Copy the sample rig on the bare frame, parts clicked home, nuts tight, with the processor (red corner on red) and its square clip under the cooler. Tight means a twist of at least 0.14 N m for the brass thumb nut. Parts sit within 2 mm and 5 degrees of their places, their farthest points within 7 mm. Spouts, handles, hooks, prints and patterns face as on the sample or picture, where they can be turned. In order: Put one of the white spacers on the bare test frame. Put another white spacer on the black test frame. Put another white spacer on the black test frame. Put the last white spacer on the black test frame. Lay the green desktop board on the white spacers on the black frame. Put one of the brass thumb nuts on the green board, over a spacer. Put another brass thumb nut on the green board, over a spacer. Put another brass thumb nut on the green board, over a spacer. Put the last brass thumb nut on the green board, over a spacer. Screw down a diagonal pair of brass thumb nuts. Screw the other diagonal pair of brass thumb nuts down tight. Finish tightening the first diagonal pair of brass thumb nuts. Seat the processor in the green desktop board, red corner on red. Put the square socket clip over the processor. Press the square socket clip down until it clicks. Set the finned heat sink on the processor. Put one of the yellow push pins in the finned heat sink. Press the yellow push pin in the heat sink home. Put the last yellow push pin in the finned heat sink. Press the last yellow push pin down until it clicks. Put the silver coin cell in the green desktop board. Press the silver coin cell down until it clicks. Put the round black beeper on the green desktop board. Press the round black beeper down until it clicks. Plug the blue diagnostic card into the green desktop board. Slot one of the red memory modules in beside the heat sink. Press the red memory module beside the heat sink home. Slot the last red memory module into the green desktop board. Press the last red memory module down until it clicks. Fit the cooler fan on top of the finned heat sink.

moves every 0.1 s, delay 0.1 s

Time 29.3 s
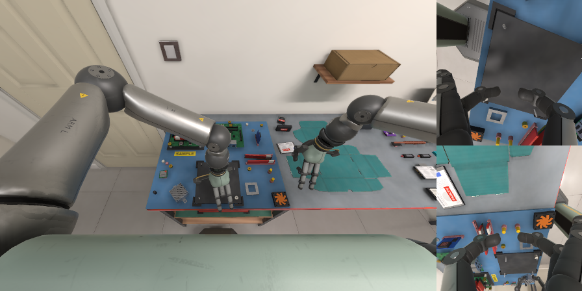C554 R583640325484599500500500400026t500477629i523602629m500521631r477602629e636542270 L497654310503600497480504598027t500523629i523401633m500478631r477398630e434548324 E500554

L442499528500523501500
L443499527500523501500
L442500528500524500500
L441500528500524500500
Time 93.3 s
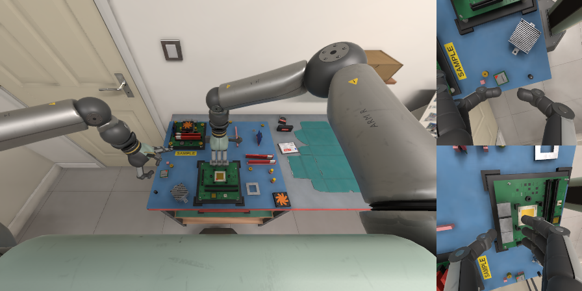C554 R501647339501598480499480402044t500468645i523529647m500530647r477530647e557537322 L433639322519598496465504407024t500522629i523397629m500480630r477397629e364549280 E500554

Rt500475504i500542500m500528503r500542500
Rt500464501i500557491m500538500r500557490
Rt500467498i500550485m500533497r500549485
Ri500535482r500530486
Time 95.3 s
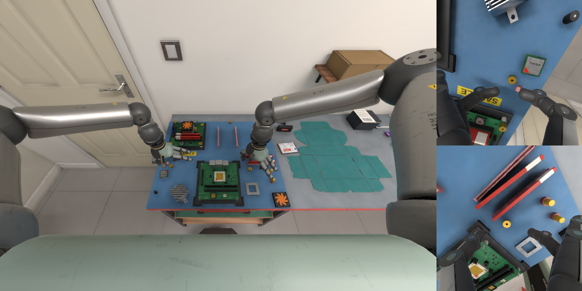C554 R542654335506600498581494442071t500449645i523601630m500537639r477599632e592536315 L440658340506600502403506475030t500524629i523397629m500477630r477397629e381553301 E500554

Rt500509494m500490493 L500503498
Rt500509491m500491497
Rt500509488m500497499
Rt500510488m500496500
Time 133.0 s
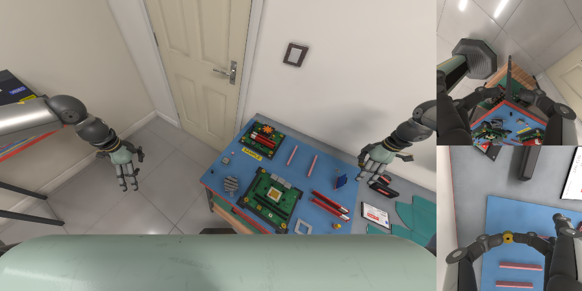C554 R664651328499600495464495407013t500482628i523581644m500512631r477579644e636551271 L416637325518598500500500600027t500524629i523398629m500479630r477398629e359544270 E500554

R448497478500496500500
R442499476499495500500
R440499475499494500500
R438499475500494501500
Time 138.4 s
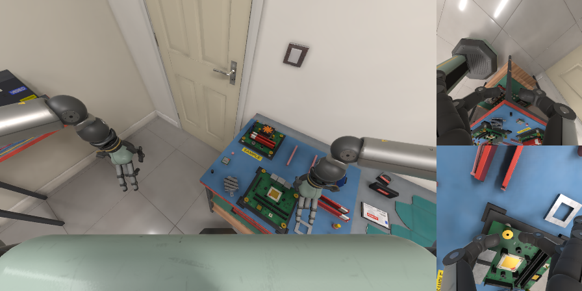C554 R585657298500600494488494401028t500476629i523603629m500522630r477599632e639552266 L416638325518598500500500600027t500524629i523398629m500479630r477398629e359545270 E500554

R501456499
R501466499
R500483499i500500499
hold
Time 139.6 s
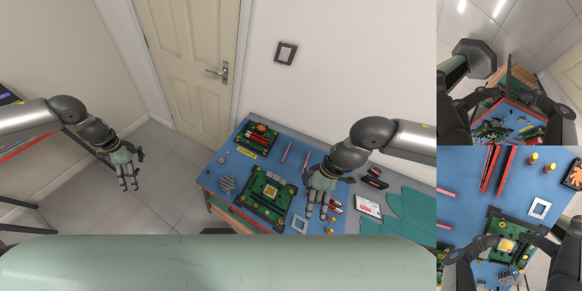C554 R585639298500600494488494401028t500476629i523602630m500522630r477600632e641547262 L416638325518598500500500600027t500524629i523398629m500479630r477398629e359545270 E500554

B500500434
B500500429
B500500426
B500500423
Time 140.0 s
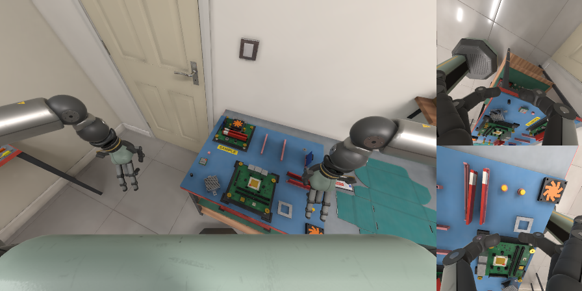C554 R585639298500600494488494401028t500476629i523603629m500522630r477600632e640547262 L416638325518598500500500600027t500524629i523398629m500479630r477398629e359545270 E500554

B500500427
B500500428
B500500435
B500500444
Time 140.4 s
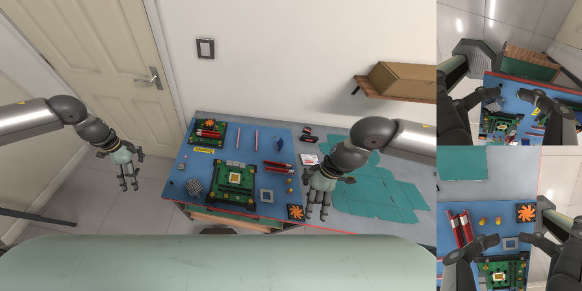C554 R585640298500600494488494401028t500476629i523603629m500522630r477600632e640547262 L416638325518598500500500600027t500524629i523398629m500479630r477398629e359545270 E500554

B500500457
B500500467
B500500480
B500500492
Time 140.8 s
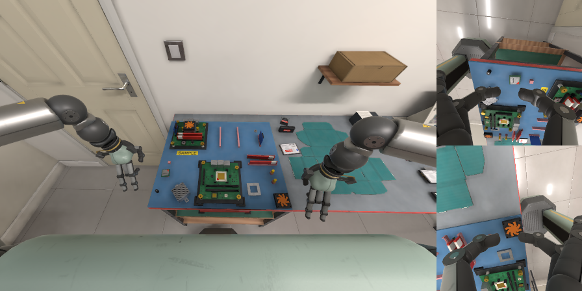C554 R584640298500600494488494401028t500476629i523603629m500522630r477600632e640547262 L416638325518598500500500600027t500524629i523398629m500479630r477398629e359545270 E500554

hold
hold
hold
hold
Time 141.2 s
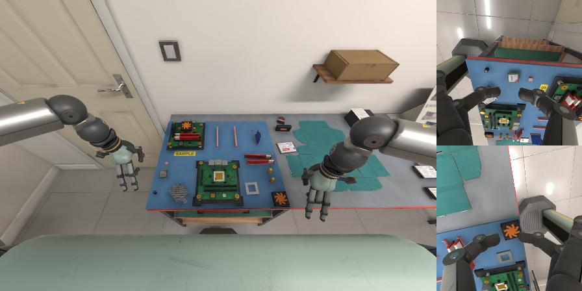C554 R585639298500600494488494401028t500476629i523603629m500522630r477600632e640547262 L416638325518598500500500600027t500524629i523398629m500479630r477398629e359545270 E500554

Lt500500501m500499501
Lt500507507m500492507
Lt500521516m500476516
Lt500541517m500463516
Lt500544510m500460509
Lt500533502
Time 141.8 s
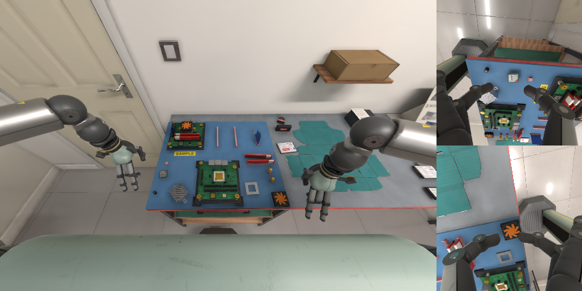C554 R585639298500600494488494401028t500476629i523603629m500522630r477600632e640547262 L416638325518598500500500600066t500541643i523398629m500458645r477398629e359545270 E500554

Lt500519498m500482499
Lt500508498m500491499
hold
Rt500500501m500500501
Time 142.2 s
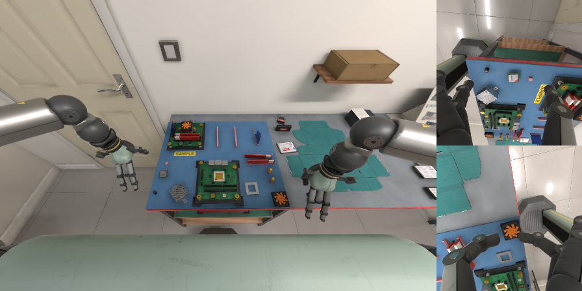C554 R585639298500600494488494401028t500476629i523603629m500522630r477600632e640547262 L416638325518598500500500600126t500575645i523398629m500427647r477398629e359545270 E500554

Rt500493508m500507507
Rt500477517m500524516
Rt500463517m500536516
Rt500456509m500540509
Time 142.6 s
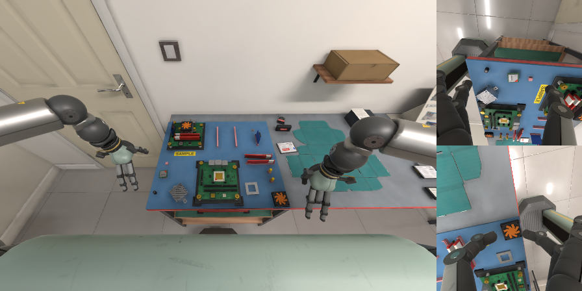C554 R585639298500600494488494401053t500465640i523603629m500536642r477600632e640547262 L416638325518598500500500600126t500575645i523398629m500426647r477398629e359545270 E500554

Rt500467502m500527502
Rt500479498m500518499
Rm500509499
hold
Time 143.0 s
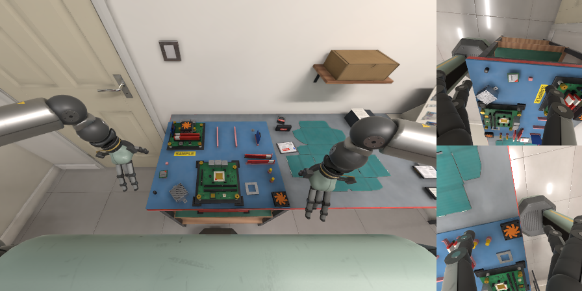C554 R585639298500600494488494401126t500426646i523603629m500572647r477600631e640547262 L416638325518598500500500600126t500575645i523398629m500426647r477398629e359545270 E500554

R499499500500499500500t500502500m500498500r500503498 L501499498500499500500t500498500m500502500
R495500501500494500500t500506500m500494500 L505500497500497501500t500494500m500506500
R490501504500488500500t500509500m500491500 L512502494500493501500t500491500m500509500
R482502509500478500500t500510499m500490499 L523504489499486502500t500490500m500510500
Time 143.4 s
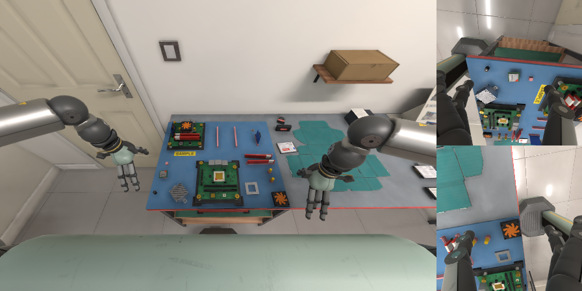C554 R583640299500600494494494400123t500429646i523603629m500569647r477602630e640547264 L418638325518598500497500600124t500572645i523398629m500430647r477398629e359545271 E500554

R474503514500468500500t500510499m500490499 L534505484498479503500t500490500m500510500
R467504517499461500500t500508499m500490499e474486551 L544507480497472504500t500491500m500510500
R465504518499458500500t500507500m500490500e468484551 L551508477497467504500m500510499e524499544
R465504518500457500500t500506500m500489500e465488547 L555509475496465503500t500494499m500510499e534499552
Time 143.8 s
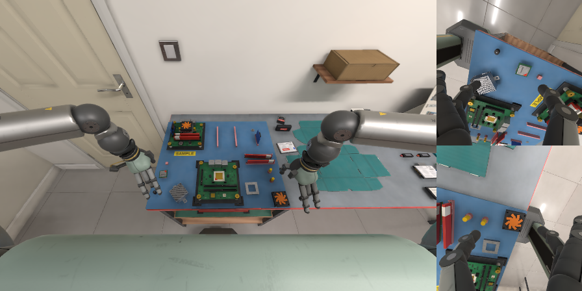C554 R572641305504600494542493410100t500439645i523603629m500557646r477603629e632543280 L433640317512599502463502593100t500561646i523398629m500443647r477398629e363545279 E500554

R464504517500457501500t500506500m500489500e464494542 L557509474496464502500t500494500m500511500
R465504517500457500500t500507500m500488500e464495538 L556509474495464502500t500493499m500511500
R464504517500456500500t500508500m500488500 L555508475495464501500t500492499m500512500
R465504517500457500500t500509500m500488500 L549508478495468500500t500491500m500512500
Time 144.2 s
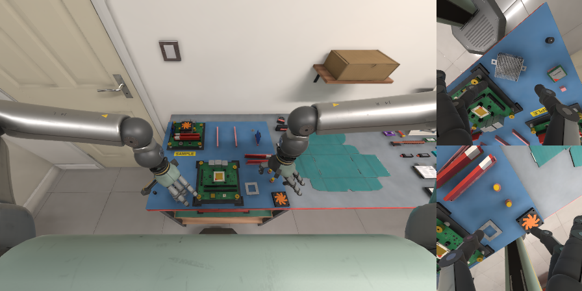C554 R556643314507600497589492455080t500446645i523603629m500544647r477603629e616540299 L458645306508600501421506561081t500554645i523398629m500455647r477398629e381546302 E500554

R465504517500457500500t500509500m500488500 L542508481496473500500t500491500m500512500
R464503517500457500500t500509500m500488500 L533509484497481500500t500491500m500512500
R464503517500457500500t500509500m500488500e463497520 L523510488498489499500t500491500m500512500
R464504518501456500500t500509500m500488500e461496518 L511509494t500491500m500512500
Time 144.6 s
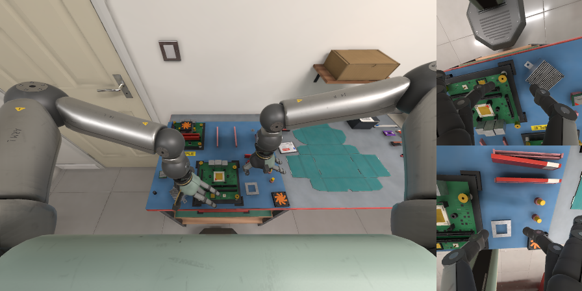C554 R541645322508600501598492518057t500455645i523603629m500530647r477603629e600539311 L474649298508600498405508530058t500545645i523398629m500469647r477398629e401552315 E500554

R465504518501456500500t500509500m500488500 L503508498t500491500m500512500
R466504517501458500500t500510500m500488500 Lt500490500m500512500
R468506516501462500500t500511500m500489500e471506510 Lt500488500m500512500
R474508513501473500500t500512500m500495500e476510508 Lt500488500m500505500
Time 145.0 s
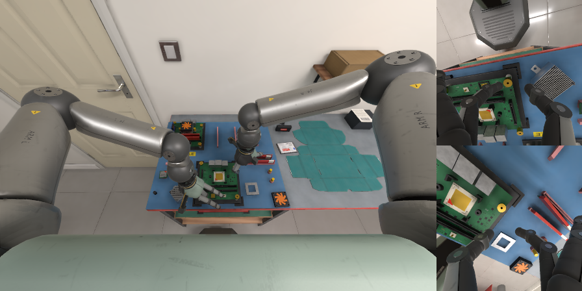C554 R526648330507600506568491573034t500465645i523603629m500517647r477603629e585539318 L477653298509600498404509528035t500535645i523398629m500483647r477398629e405555316 E500554

R482511508501485500500t500513500m500496500 Lt500488500m500505500
R491512504501493500500t500513500 L500500499t500488500
R498509500t500513500m500498500 Lt500487500
R501504499t500502499i500499501m500497499 Lt500495499m500502499
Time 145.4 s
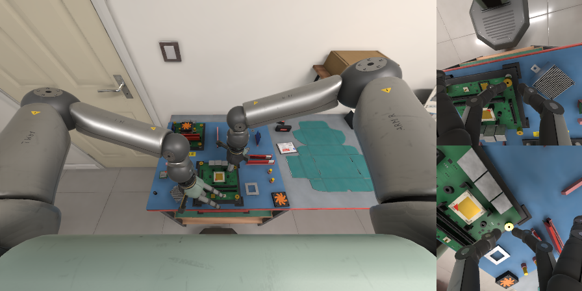C554 R520653334506599508551490586016t500478646i523603629m500512647r477603629e577543321 L476653298509600498404509528016t500522645i523398629m500488647r477398629e405556316 E500554

R501501499t500509496i500497503m500485493r500497503 Lt500491497i500501501m500515494r500503502
Rt500503500i500499500m500499500r500501500 Lt500498500i500499500m500501500r500499500
Rt500504500m500503501 Lt500496501m500498501
Rt500502501i500501499r500501499 Lt500498501
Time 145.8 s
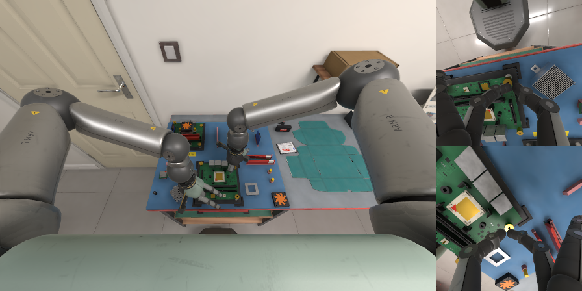C554 R520654334506599508551490585002t500485644i523601631m500505644r477602630e576544321 L476653298509600498404509528002t500515644i523397629m500495645r477399630e404556316 E500554

Rt500504499i500502498m500495498r500499500 Lt500494498i500502502m500507497r500501501
Rt500512494i500500499m500480490r500497502 Lt500498500i500501501m500498500r500499500
Rt500500501i500503497m500501500r500501499
Rt500499501m500507503r500504496 Lm500495502
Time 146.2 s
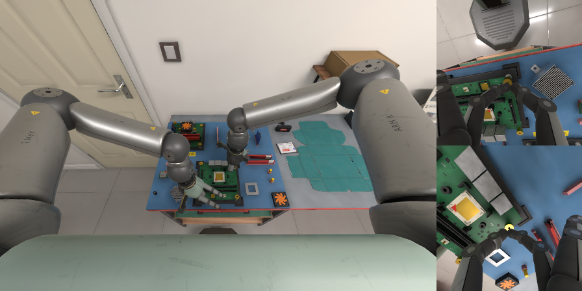C554 R520654334506599508551490585000t500489643i523598633m500502643r477597634e577544321 L476653298509600498404509528000t500512644i523398629m500494645r477397629e404556316 E500554

Ri500507494r500504497
Ri500504496r500504496
Ri500504496
Ri500501499r500503497
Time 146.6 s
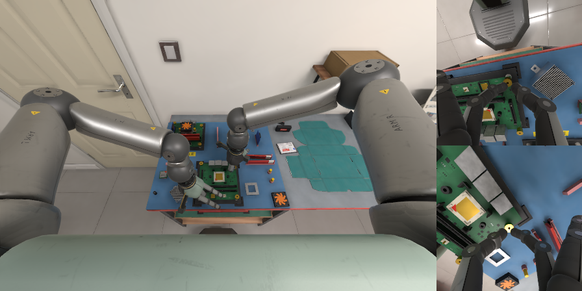C554 R520654334506599508551490585005t500488645i523601630m500510647r477600631e577544321 L476653298509600498404509528005t500512645i523398629m500490647r477399630e404556316 E500554

Ri500501499
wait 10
L499500499
hold
hold
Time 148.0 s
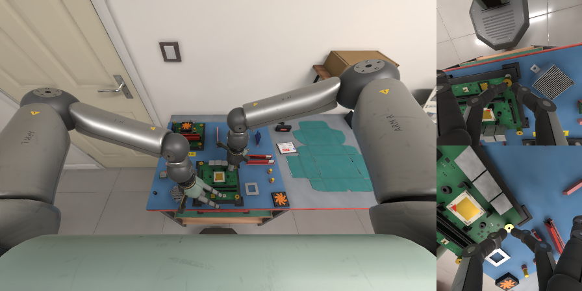C554 R520654334506599508551490585005t500488645i523602629m500510647r477603629e577544321 L476653298509600498404509528005t500512645i523398629m500490647r477399630e404556316 E500554

R500500499 L501500499
R501503499 L503503499
R502507500 L505507499
R502510500 L504509499
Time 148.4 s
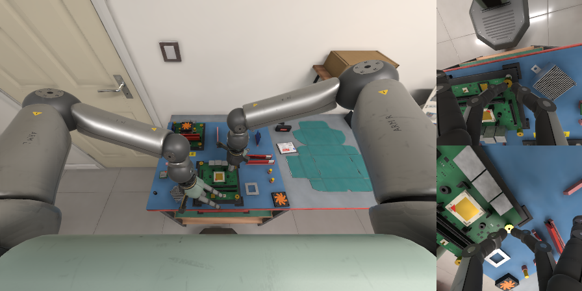C554 R520655334506599508551490585005t500488645i523602629m500510647r477603629e577544321 L477654298509600498404509528005t500512645i523398629m500490647r477399630e405556316 E500554

R501509499 L502509499
R500506499 L500506499
R501506499500504500500 L499504499500503501500m500499501
R501506500499524500500t500499501 L499504500500523501500e504497503
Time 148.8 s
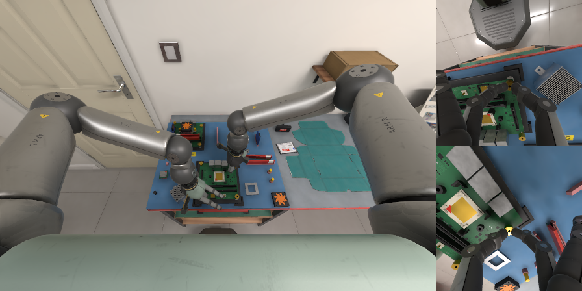C554 R520657335506599509552489585005t500489644i523602629m500511646r477603629e576546322 L478657298509600498405509528004t500512645i523398629m500490646r477399630e406559317 E500554

R501506500499545500500t500501500m500495498r500499501 L499504500500545500500e506495503
R500506500499556500500t500505498i500496504m500488495r500495504 L498504500499556500500m500498502e507493504
R501506500499558500500t500510496i500494505m500481492r500494505 L499504501499558500500e513492505
R501506500499558500500t500513494i500494505m500476488r500494505e496509501 L499504501500558500500e515491506
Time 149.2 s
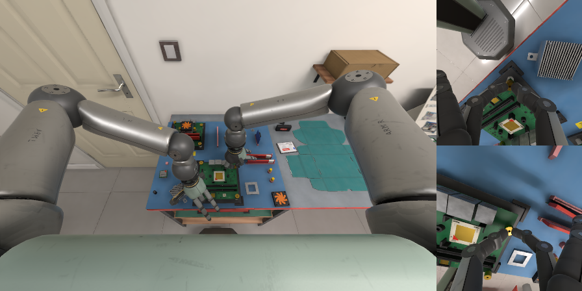C554 R520656335509600503593490536004t500489643i523601630m500511646r477600631e576549322 L477656299506600493441509580004t500512645i523398629m500491645r477399630e408555318 E500554

R501506499499559500500t500514494i500494505m500473486r500494505e497504501 L500504500500559500500m500497502
R500506499499559500500i500494505r500494505e499505501 L500504500500559500500m500497503
R500505499499557500500i500493505r500493505e503507500 L500504500500557501500
R500505499500558500500m500474486r500493504e506506499 L500504500500558501500m500496503
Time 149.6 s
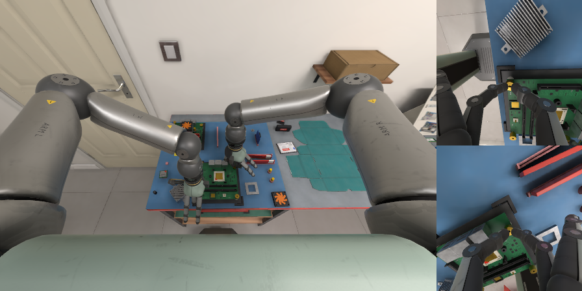C554 R520657335508600494588490453002t500491643i523594636m500511646r477594637e576551322 L477656299499600492523508597004t500512645i523398629m500491646r477399630e415550321 E500554

R500505499500559500500t500512494m500475487r500493504e508505499 L501504499499559500500
R500505499499559500500t500511495i500495503m500476488r500493504e513509496 L501504499499559500500m500495503
R500505499499559500500i500494503r500493504e516515495 L500504499500559500500
R500505499499559500500t500510495r500493504e517518494 L500504498500559500500
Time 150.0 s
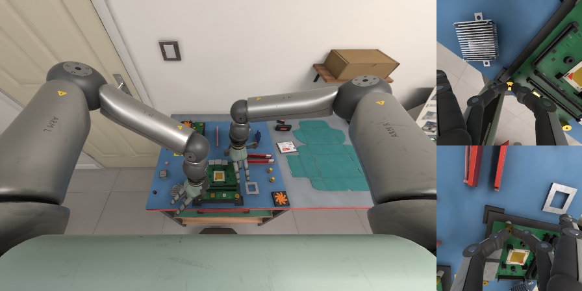C554 R521656335501600490521490403002t500491643i523588640m500511646r477585642e580552321 L478655300493600496588509546004t500512645i523398629m500491646r477399630e424545323 E500554

R500505499499558500500i500495502m500477489e517519493 L500504498499558500500m500494503
R500505499499558500500i500495502e518517492 L500504498499558500500
R499505499500557500500i500495502 L499504497499558499500
R499505499500559499500 L499504497499559500500m500494503
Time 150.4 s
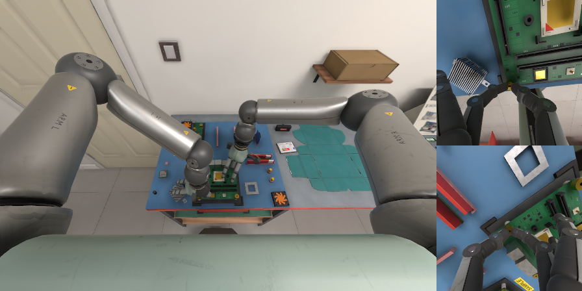C554 R521657335493599492441490420002t500491643i523581643m500511646r477580645e588558318 L478656300492600503592509463004t500512645i523398629m500491646r477399630e431541324 E500554

R499505500499559500500 L499504497499558500500m500493504
R499505500499559500500e510515493 L498504498499559500500
R499504500500554500500e504510496 L498503498499554499500
R499499504501537500500e501502499 L498499499499534499500
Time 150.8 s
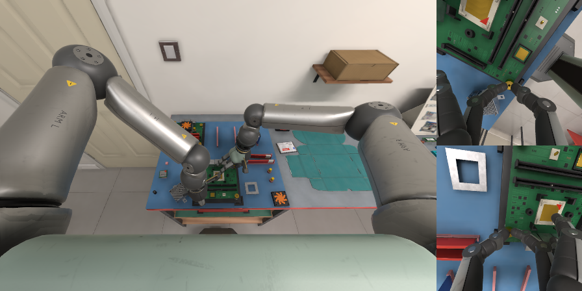C554 R520657333490599498401490488000t500492642i523579644m500507645r477583643e593564315 L478656299496600508533509406007t500512645i523398629m500487648r477399630e432538324 E500554

R500492515t500495503i500524485m500505502r500520485e498493502 L499493501m500499500
R501492519501512499500i500520488r500523483e497491503 L500495502500502500500m500503498
Ri500517489m500505502r500526480 L500498502500501500500m500505497
Ri500508493r500525480 Lm500504498
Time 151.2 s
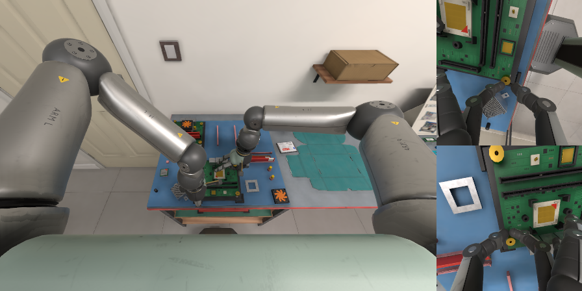C554 R521657331492600499400492505001t500490644i523596634m500508646r477586641e594564315 L478654299498600509513509401009t500512645i523398629m500486648r477399630e432535323 E500554

Lm500503499
Rr500523479
Rr500524477
Rr500502498
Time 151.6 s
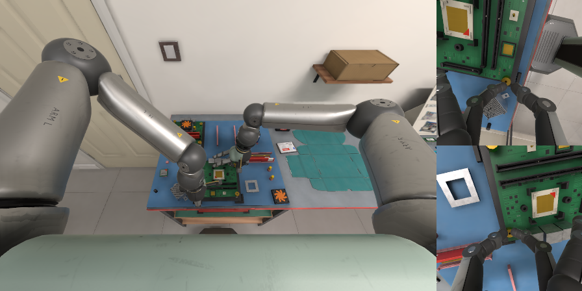C554 R521655335491600502401491509004t500488644i523602629m500510646r477608624e593563315 L478654299498600508512508401006t500512645i523398629m500489647r477399630e431535323 E500554

Rr500494507
Rr500492508 L500499496
R500499496r500494505 L500499496
R499499497
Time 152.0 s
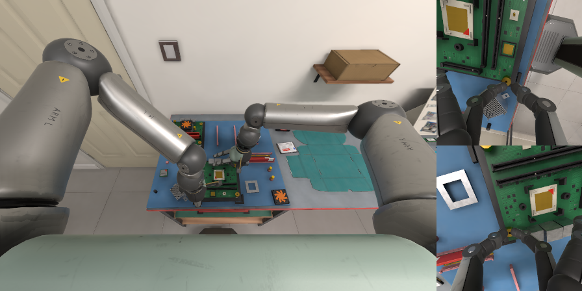C554 R521655334490600502401490513004t500488645i523602629m500510646r477604628e594563314 L478654298498600508512509401005t500512645i523398629m500489647r477399630e431535322 E500554

hold
Rr500500501 L500500499
R500500499r500499501
R500500499500496500500r500500501 L500500499500496500500
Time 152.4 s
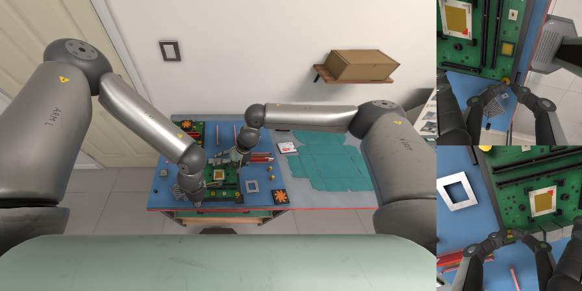C554 R521655333490600502401490513004t500488645i523602629m500510646r477603628e594563314 L478654298498600508512508401005t500512645i523398629m500489647r477399630e432535322 E500554

R500501504500476500500 L501500504500476500500
R499501509500455500500 L502501509500454500500e500504501
R499500507501444500500 L500501508501444500500
R498499503501441501500 L499501503501442500500
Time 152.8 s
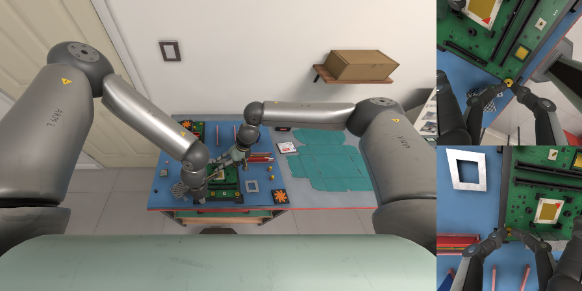C554 R520656336490600497405490470004t500488645i523602629m500510646r477603629e593562315 L479655301495600507555508417005t500512645i523398629m500489647r477399630e432537323 E500554

R499500500500442500500e484486508 L499500499500442501500
R499499499501443500500 L499499500500442501500
R498499499501443500500 L498499499501443500500e490508499
R498499499501443500500 L498500499501444500500
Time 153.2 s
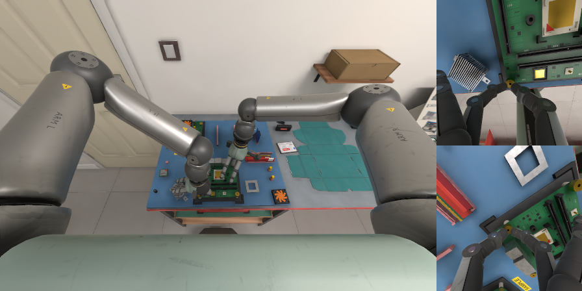C554 R520656336495599491462490408004t500488645i523602629m500510646r477603629e587555318 L478654301491600500599509487005t500512645i523398629m500489647r477399630e430540323 E500554

R499499499500442500500 L499500499501442500500
R499500499500443500500e479485507 L499500499501443501500
R499500498501442500500 L498499499500442501500
R499499498501441500500 L499499498500442500500
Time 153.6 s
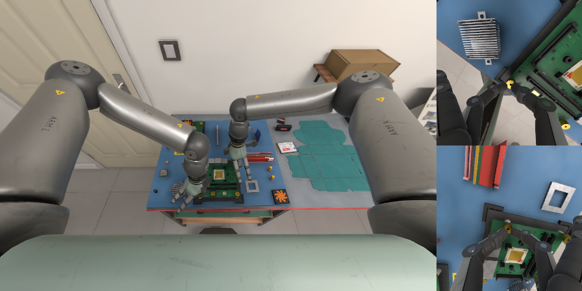C554 R520656336504599490545490411004t500488645i523602629m500510646r477603629e578549320 L478654300493600494574509566005t500512645i523398629m500489647r477399630e424544322 E500554

R499499498501442500500 L499500498501443500500e480510495
R499499498500443500500 L499500498501442500500
R500500498500443501500e487483501 L500500497500442500500
R500500498501442501500 L500499497500443500500
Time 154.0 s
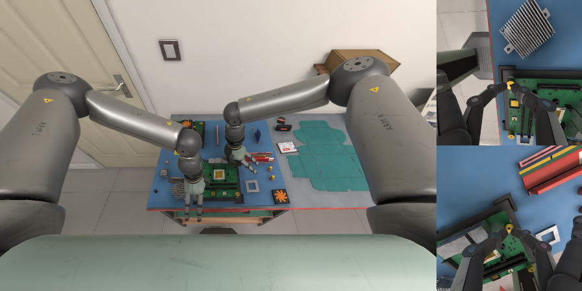C554 R520655336510599496597490476004t500488645i523602629m500510646r477603629e571543322 L478654300501600492497509600005t500512645i523398629m500489647r477399630e415549320 E500554

R500499498501443500500 L501499498501443501500
R501500497500443500500 L501500498500442501500e490511495
R501499498500442501500e504494498 L501500498500442500500
R501500499501447501500 L501500498500447500500
